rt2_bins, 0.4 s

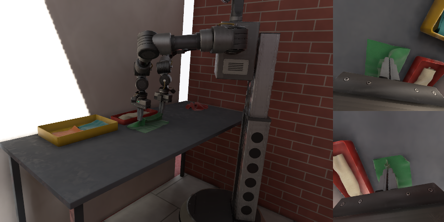R 451 -93 67, 9 0 -100, -91 40 -8, 2. L 538 104 66, 6 -6 -100, 91 -40 8, 1. Base. Camera 178 1352 448, 16 -96 -25, -98 -17 4

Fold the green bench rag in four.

0 121 149 127 125 121 127 255 121 149 127 125 121 128 255 128 128 128
